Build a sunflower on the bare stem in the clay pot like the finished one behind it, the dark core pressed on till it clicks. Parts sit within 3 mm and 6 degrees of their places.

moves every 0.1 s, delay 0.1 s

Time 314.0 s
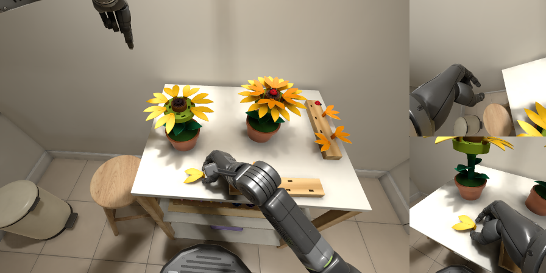C553 R501634318450587499498500600014t515526625i515567626m506544574r490540566l479539560e577628245 L449565387500600500526500404008t515469625i516437626m507456574r490459566l479461559e404521302 E505549

R497490499501497486500
R496489499501496482500e488493533
R496489499501496481500e492488539
R497489499502496480500e494484541
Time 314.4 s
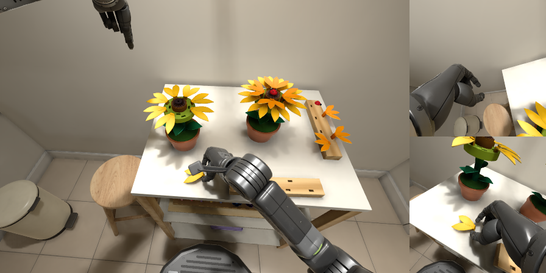C553 R501631318468595498494500600014t515526625i515567626m506544574r490540566l479539560e573627253 L449565387500600500526500404008t515469625i516437626m507456574r490459566l479461559e404521302 E505549

R498490499502497480500e490485538
R497490499502497481500e484487533
R497491499501497483500e482488527
R498493499500498489500
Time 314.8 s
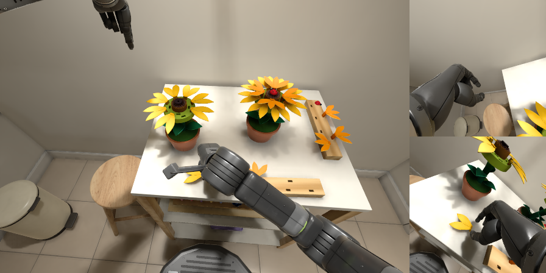C553 R500627318495600500489499599014t515526625i515567626m506544574r490540566l479539560e569621268 L449565387500600500526500404008t515469625i516437625m507456574r490459566l479461559e404521302 E505549

R500496499500499495500
hold
hold
hold
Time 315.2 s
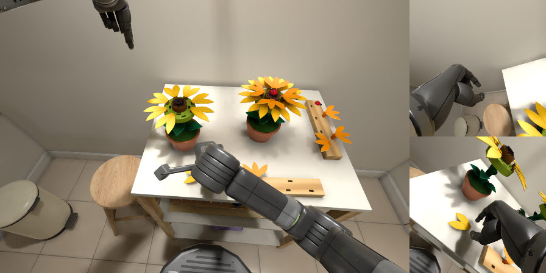C553 R500626318502600500488500599014t515526625i515567626m506544574r490540566l479539560e566619272 L449565387500600500526500404008t515469625i516437626m507456574r490459566l479461559e404521302 E505549

Re506495506
Re516485518
R500499499e522475528
R501499499e523470531
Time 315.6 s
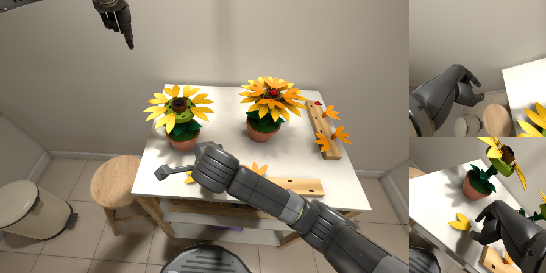C553 R500626318502600500488500599014t515526625i515567626m506544574r490540566l479539560e569616275 L449565387500600500526500404008t515469625i516437626m507456574r490459566l479461559e404521302 E505549

Re521467530
Re518464529
Re515462528
Re513460527
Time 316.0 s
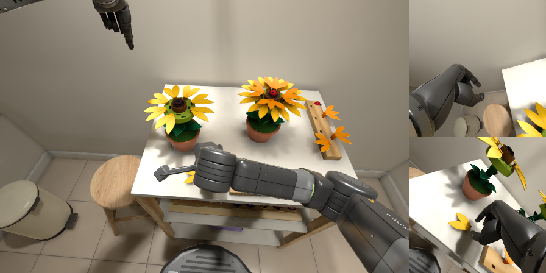C553 R500626318502600500488500599014t515526625i515567626m506544574r490540566l479539560e577603287 L449566387500600500526500404008t515469625i516437626m507456574r490459566l479461559e404522302 E505549

Re510459525
Re507457523
Re504455522
Re501453520
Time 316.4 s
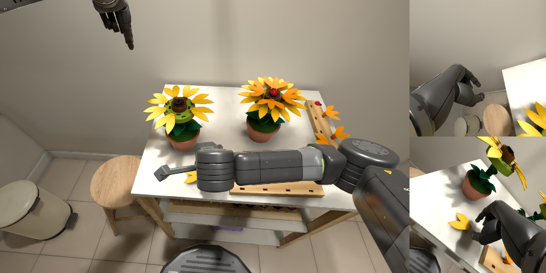C553 R500626318502600500488500599014t515526625i515567626m506544574r490540566l479539560e581587298 L449566387500600500526500404008t515469625i516437626m507456574r490459566l479461559e404521302 E505549

Re497453518
Re494450516
R501499499e494461511
Re497478505
